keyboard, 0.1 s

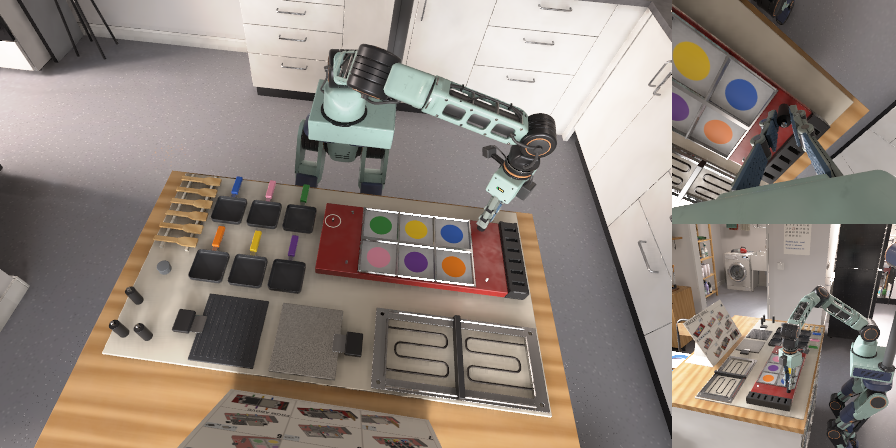R 422 801 589, 0 100 1, 70 0 71, 20. Base. Camera 892, 3 82 57, 100 -4 0

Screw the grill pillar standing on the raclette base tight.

> e10 x8
